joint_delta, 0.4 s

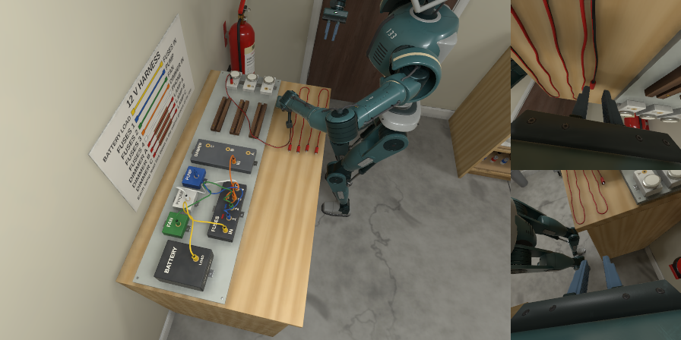R joints 47 98 -62 127 123 -57 111, 305 -277 147, 5 62 -79, 100 -9 -1, 26. L joints 91 53 -118 105 120 -38 116, 421 136 56, -1 -61 -79, 100 -5 2, 23. Torso joints 449. Base. Camera 378 1076 1019, 11 -52 -85, -98 -22 1

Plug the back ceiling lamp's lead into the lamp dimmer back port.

R499499499500499501500500 L489508500502505505502500 T501
